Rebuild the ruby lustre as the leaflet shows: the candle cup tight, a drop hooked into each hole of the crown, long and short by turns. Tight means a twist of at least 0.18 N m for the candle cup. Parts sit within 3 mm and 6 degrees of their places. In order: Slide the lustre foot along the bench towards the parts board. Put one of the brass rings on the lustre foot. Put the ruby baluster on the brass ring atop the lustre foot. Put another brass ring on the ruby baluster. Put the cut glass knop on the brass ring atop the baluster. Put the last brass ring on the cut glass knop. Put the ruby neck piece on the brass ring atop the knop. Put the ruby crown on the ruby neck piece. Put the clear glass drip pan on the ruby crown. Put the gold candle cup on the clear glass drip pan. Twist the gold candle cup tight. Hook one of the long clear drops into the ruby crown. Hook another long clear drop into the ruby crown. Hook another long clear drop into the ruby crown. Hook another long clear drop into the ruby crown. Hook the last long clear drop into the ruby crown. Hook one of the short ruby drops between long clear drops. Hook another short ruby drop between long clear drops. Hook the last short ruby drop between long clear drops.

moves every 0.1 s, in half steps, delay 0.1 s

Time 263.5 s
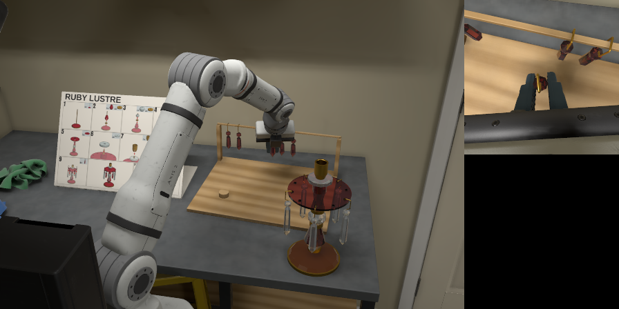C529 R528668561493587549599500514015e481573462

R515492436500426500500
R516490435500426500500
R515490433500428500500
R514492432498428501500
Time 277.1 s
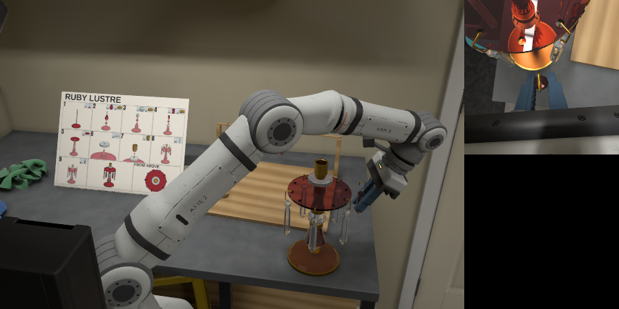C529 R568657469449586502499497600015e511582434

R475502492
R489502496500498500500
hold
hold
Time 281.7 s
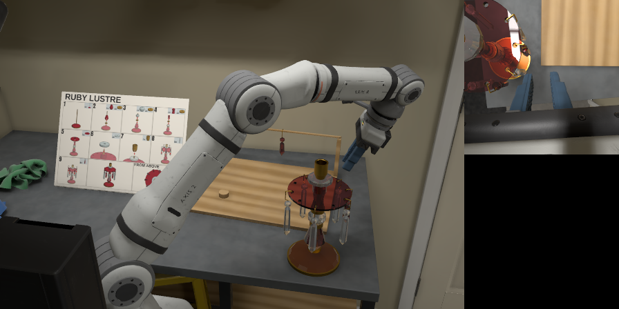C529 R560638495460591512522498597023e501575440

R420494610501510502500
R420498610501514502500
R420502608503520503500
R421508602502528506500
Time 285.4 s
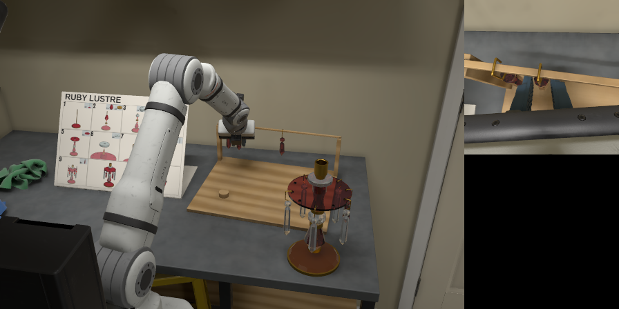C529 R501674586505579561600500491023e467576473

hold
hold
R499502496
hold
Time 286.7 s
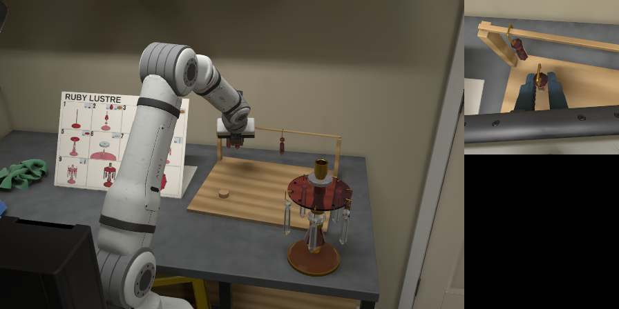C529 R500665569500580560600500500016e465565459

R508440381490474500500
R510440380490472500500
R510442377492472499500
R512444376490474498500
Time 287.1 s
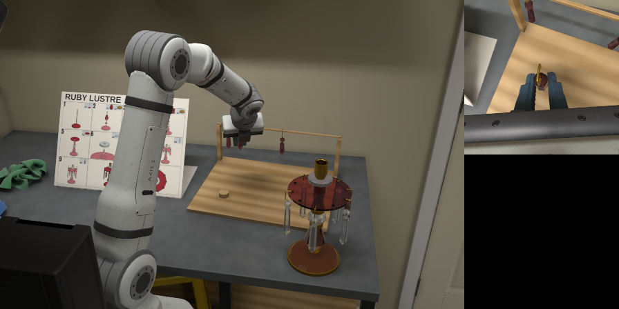C529 R502653545490583555598500519016e462556441

R516446372490476498500
R519452370490480498500
R522458367490482498500
R525464365489484496500
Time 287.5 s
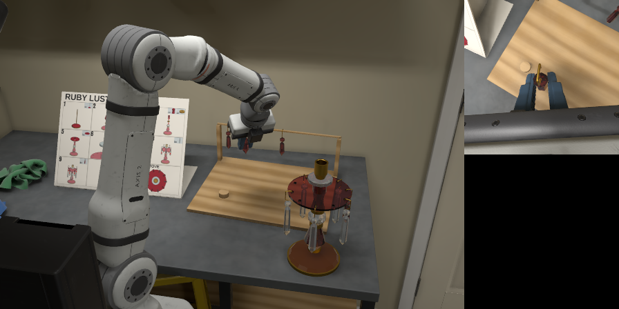C529 R505643523484586549595500531016e458552429

R530472361489488496500
R533480358490492498500
R536486358490496498500
R539492359487498497500
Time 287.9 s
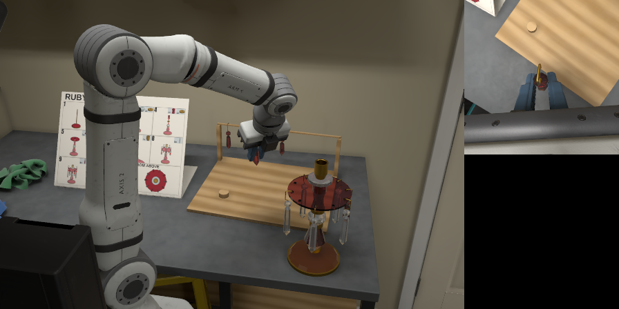C529 R511637492483589542592499539016e449549414

R542496359487500497500
R544500359489502496500
R544502359489504496500
R546506361489502496500
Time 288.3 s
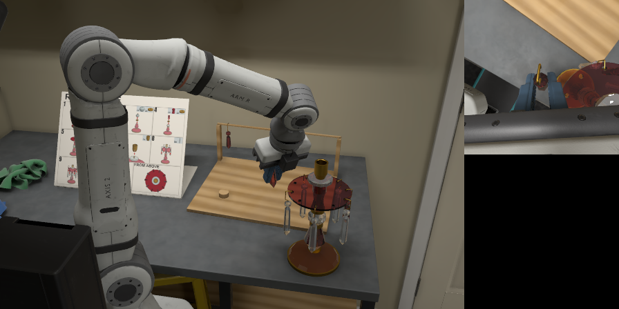C529 R520636464485592537592500538016e445549410

R553514370494500499500
R565526387501498502500
R577544421509492505500
R585558455516488507500
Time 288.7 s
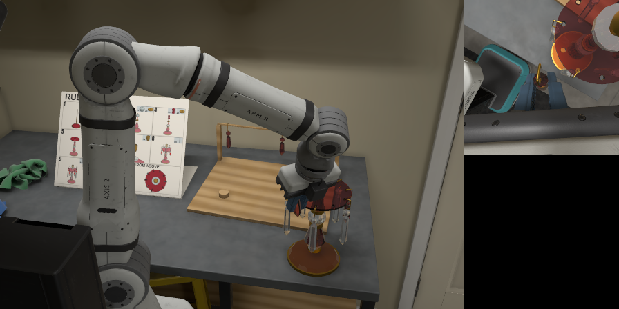C529 R530639444485592537592500539016e450549410

R588568490522484511500
R580568509524484514500
R562558519522486511500
R543544524518490509500
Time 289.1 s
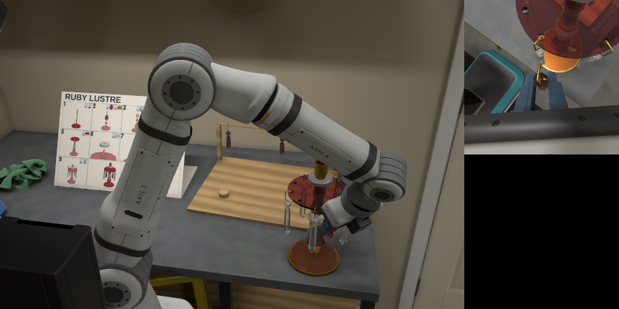C529 R548653443471582549587500550016e483558409

R518524532511494504500
R502512534
R495504522
R498502507501500502500
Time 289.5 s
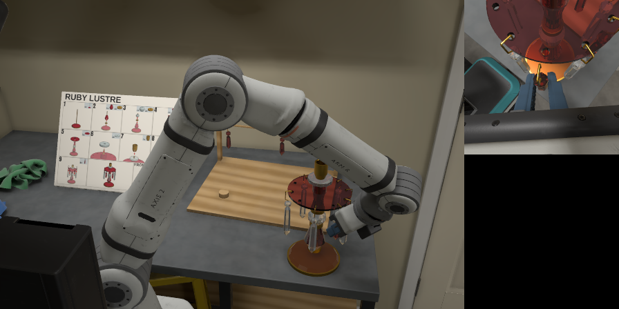C529 R550656450468579552585500552016e489561411

R500502497501500502500
hold
R499500498
R498500501
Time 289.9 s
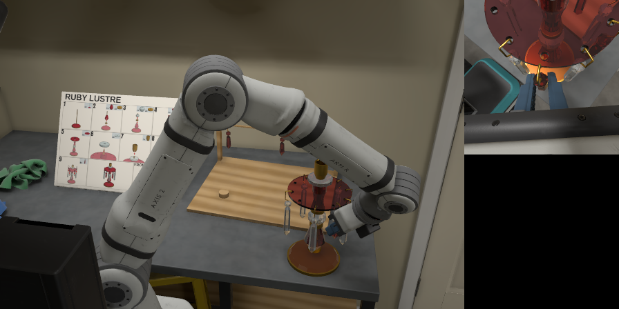C529 R550656450468579553585500552016e489561411

R499502506502502499500
R496504508
R496502508502502499500
R498502507500502500500
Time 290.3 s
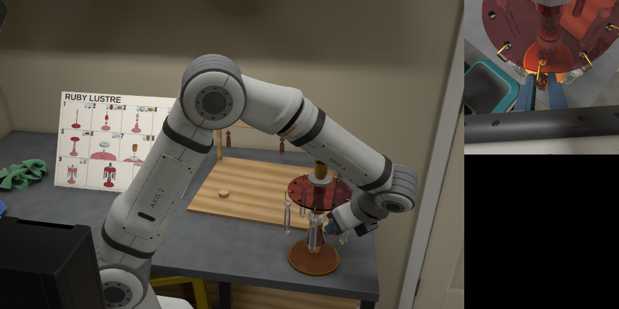C529 R550657452469579553586499551016e488560411

R498504507500502500500
R498508504
R500510500
R500512497
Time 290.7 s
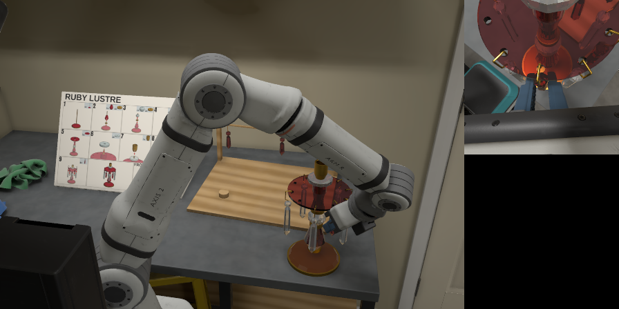C529 R550658453469579554586499551016e488561412

R500512497
R500512497
R500512497
R499512496
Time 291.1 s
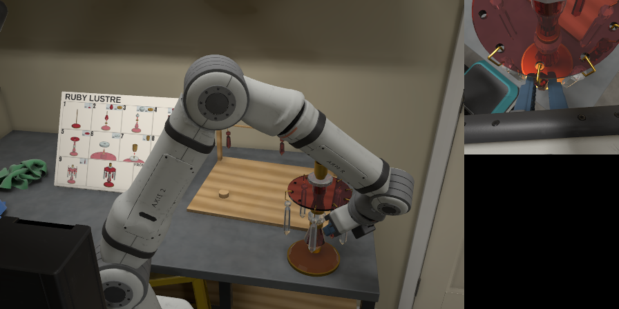C529 R550660453469579554586499551016e490561412

R497510497
R499508498
R499502498
hold
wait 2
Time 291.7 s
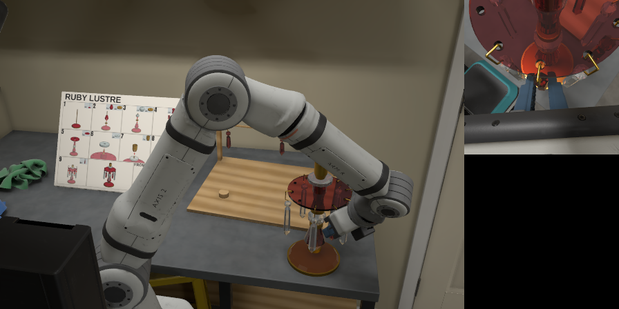C529 R550661453469579554586499551016e490561412

hold
hold
R500502497500500500514
R500502497500500500508
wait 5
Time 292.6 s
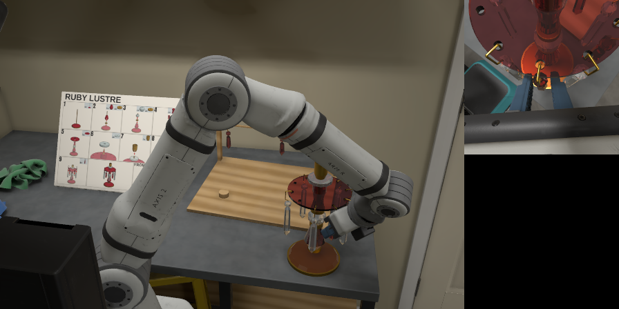C529 R550661453469579554586499551024e490561412

hold
R502496493
R507480484
R517464470499502498500
R533452462496502495500
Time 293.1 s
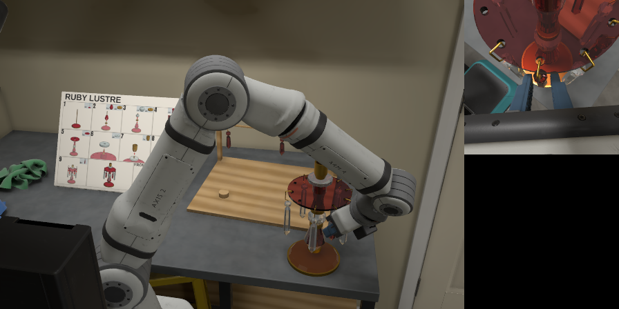C529 R551657450470579553587499550024e489561411

R550448456491500495500
R570446455482502491500
R584446457477502488503
R587444461476502486500
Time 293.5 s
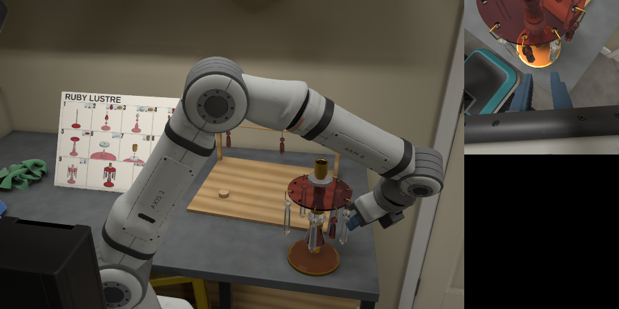C529 R565645442476586545587499549024e491562410

R579448479476502486500
R546454521479502487496
R508462566484500490500
R471478597491498495500
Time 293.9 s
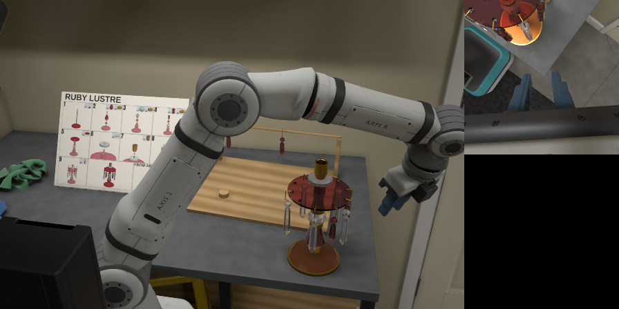C529 R576636443483593532587499549026e494564412

R452492608496496498500
R439498615500496500500
R433500620503496500500
R433500620503496500500
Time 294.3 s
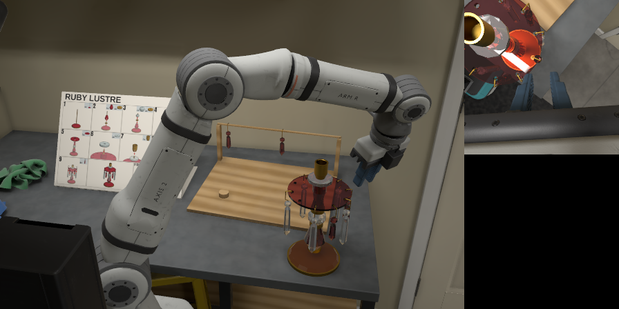C529 R564634469484594529586499551023e485560422

R433502620
R437504622501502502500
R440510622501508502500
R446514623504512502500
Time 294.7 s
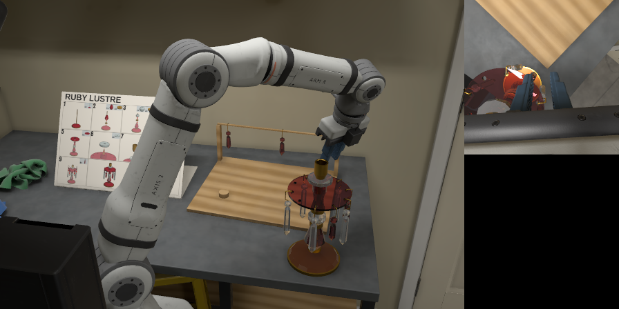C529 R551635495484594529587500550023e479558430

R449520623504518502500
R457524621504524502500
R463530619504528502500
R469534614504534502500
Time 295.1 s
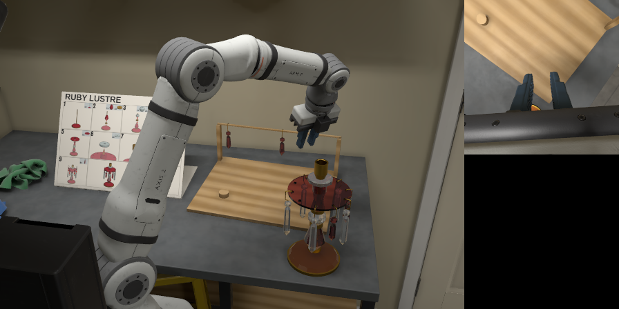C529 R541639520488594533593500536023e478560439

R474538610504538502500
R480540607506542501500
R485542604506544501500
R486544600506546501500
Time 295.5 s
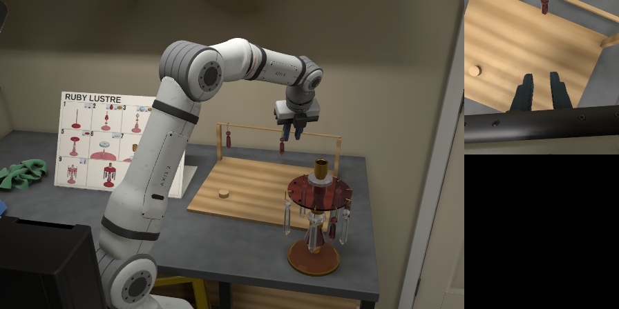C529 R536647543497593537600500508023e478565450

R488544598506546501500
R488542593506544501500
R491536580504538499500
R493526558504528499500
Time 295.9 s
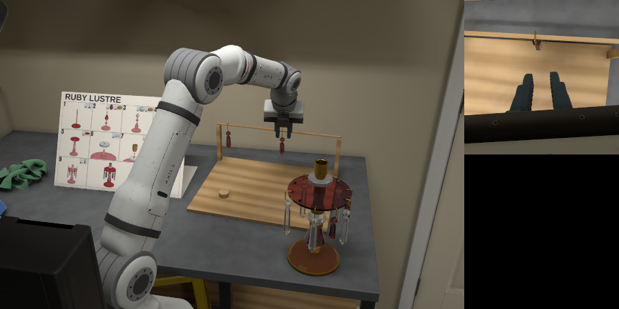C529 R534655562508592538598501478023e477572462

R495516535503516497500
R497508513502508499500
hold
hold
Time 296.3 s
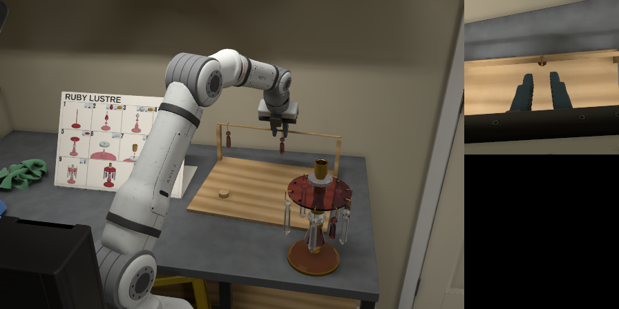C529 R533657567512591539596500470023e477574465

hold
hold
R504520505
R507538515
R507552521
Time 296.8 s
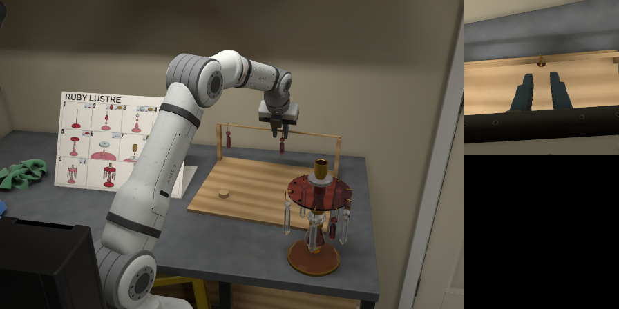C529 R534661569512591539596500470023e478576467

R505550519
R504544515
R504540515
R505534512
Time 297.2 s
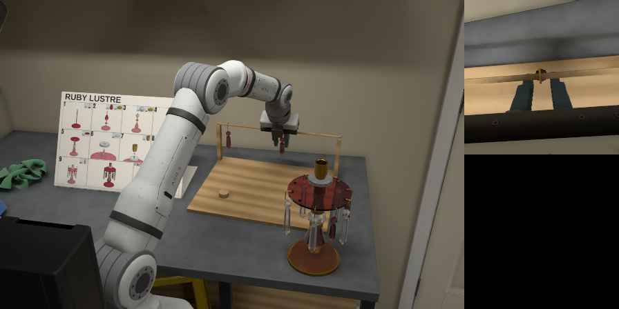C529 R535670573512592538596500470023e481582472

R503530510
R501518504
R500508500
hold
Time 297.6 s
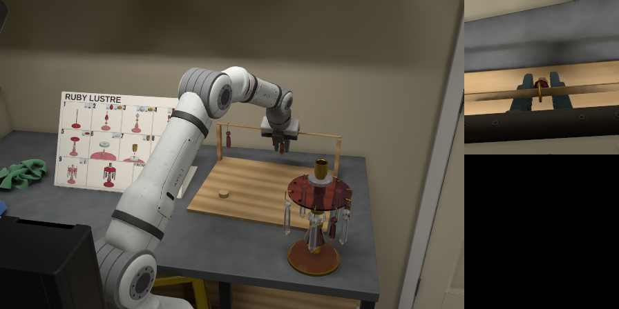C529 R536675575512591539596500470023e482585474

R499500496500500500478
hold
hold
hold
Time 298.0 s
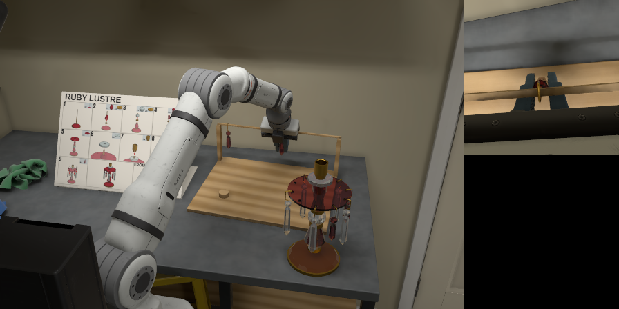C529 R536675575512592538596500470016e482585474

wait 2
R500488497
R498476494
R491478474
R483490444500502500500
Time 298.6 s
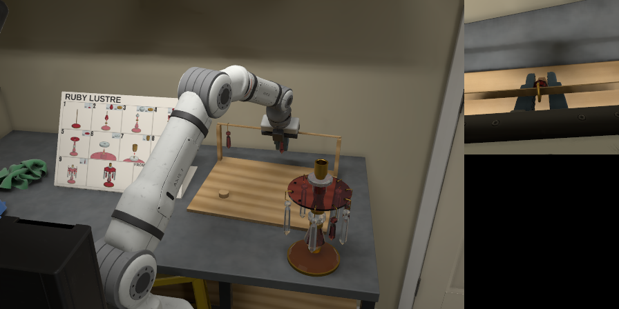C529 R535672574512592539596500470015e481582472

R477490410498506501500
R473480382498510501500
R469474365497512503500
R466474359494514502500
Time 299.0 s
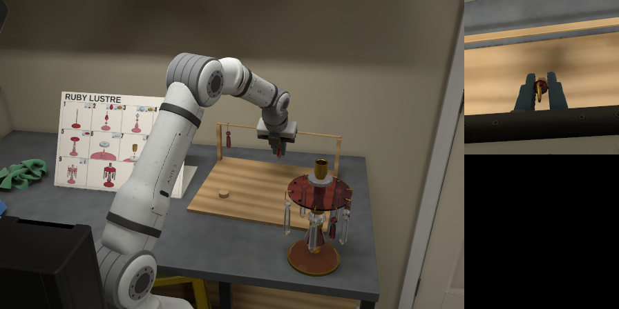C529 R531669558513592538594500467015e477572462

R468476358494514502500
R469476357494514502500
R469474357494516502500
R469474357493516504500
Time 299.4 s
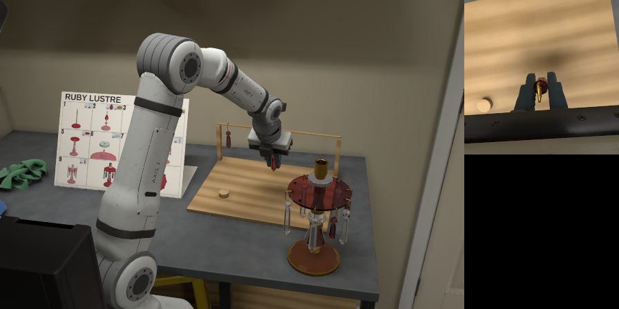C529 R524663526516593533590500457015e464556438

R469474357495514504500
R469474357495514504500
R469474357494514502500
R472476357494516502500
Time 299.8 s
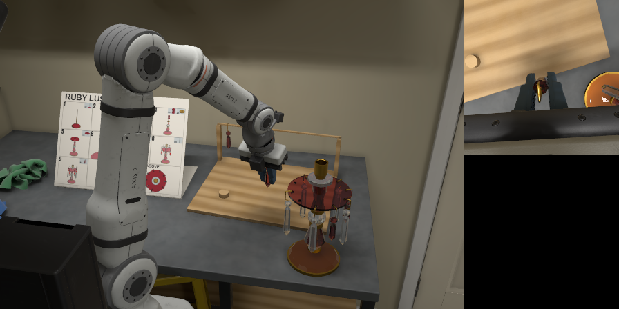C529 R518657497518594529585500447015e450549418

R484480358497520503500
R499488361500524500500
R522502373503530497500
R543514389505536493500
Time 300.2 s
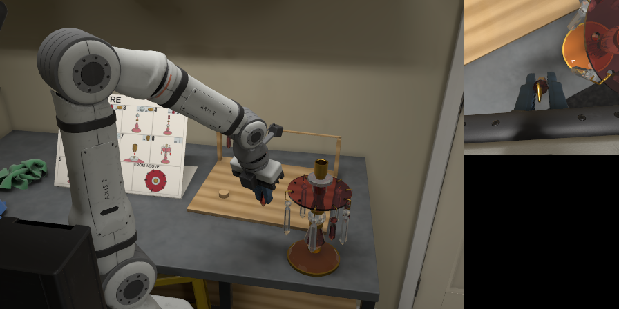C529 R515654470521594526577500436015e435549405

R554518414506534492500
R552516441505526491500
R548512473503516495500
R544506497500508497500
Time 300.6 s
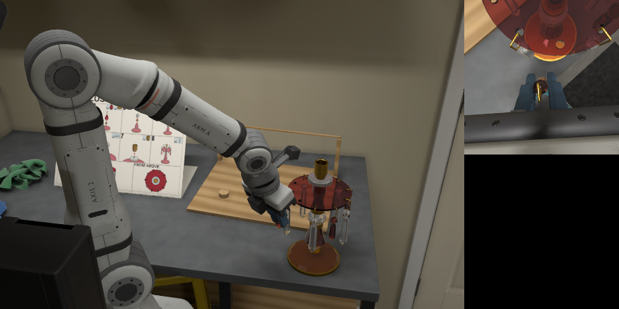C529 R525657455532592525561500421015e436549407

R529504504
R510502500500502500500
hold
hold
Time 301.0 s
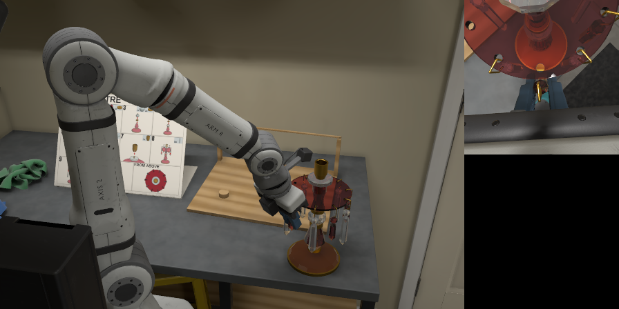C529 R529657456533591524559500420015e440548408

hold
hold
R502502493
hold
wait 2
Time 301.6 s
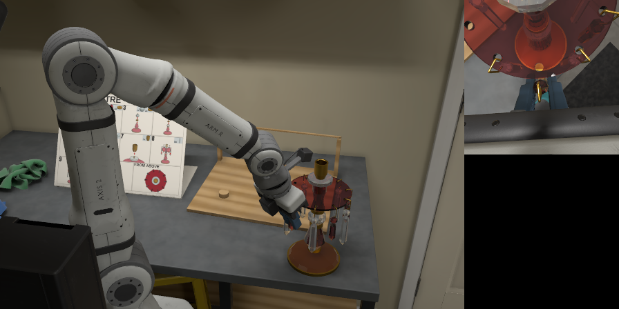C529 R530657456533591524559500419015e440548408

R502504496
R506504498
R510504500502498499500
R511502501
R510502500
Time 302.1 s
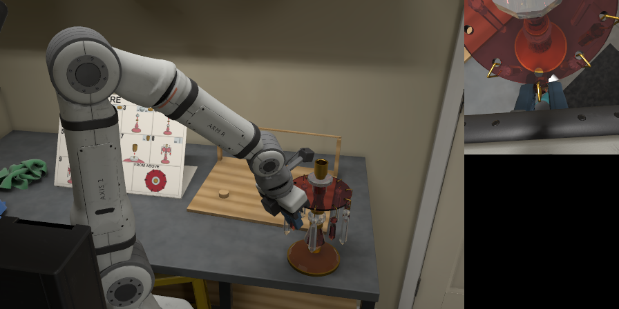C529 R531658457533591525560500420015e442548409

R510502500
R507506499
R505508496
R502512496
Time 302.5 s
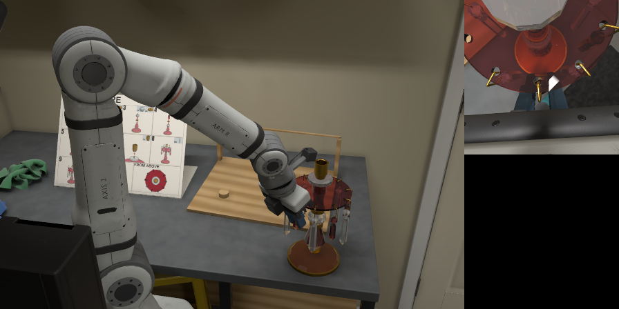C529 R532658458533591525560500420015e443549410

R501512494
R501512494
R501512494
R501514494
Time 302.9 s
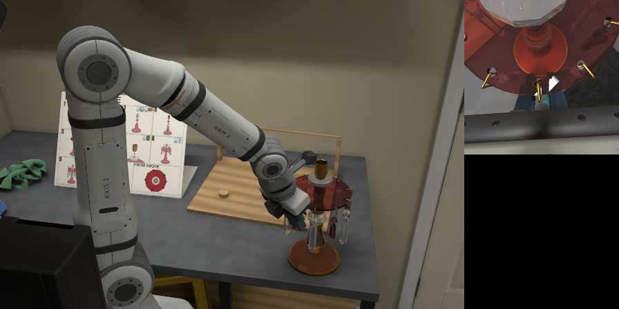C529 R532660458533591525560500420015e445549410

R501514494
R501510494
R501502494
hold
hold
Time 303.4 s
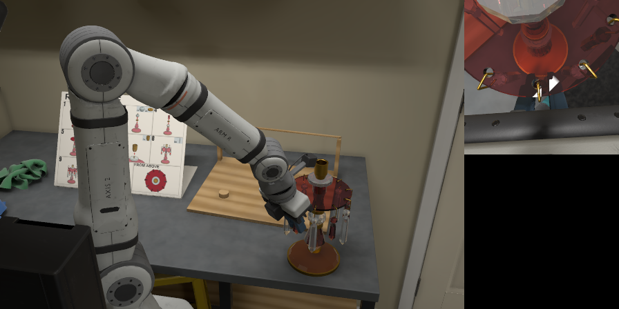C529 R533661458533591525560500420015e446549411

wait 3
R501502494500500500514
R501502494500500500508
hold
hold
